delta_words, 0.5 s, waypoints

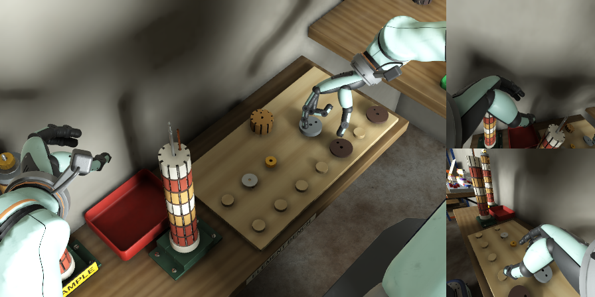R 171 849 712, -19 77 -61, -96 0 29, 34, tips 13 7 105, 13 71 105, 5 37 62. L -174 568 447, 51 58 64, 78 1 -63, 40, tips 13 -13 104, 18 -65 105, 4 -66 105. Base. Camera 949, -1 79 62, 100 2 0

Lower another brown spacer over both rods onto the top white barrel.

R right 47 down 38 away 39 ccw 12 close 1t500500500m500500500 L away 1 open 1t500501499i500500500m500500500 B500500500
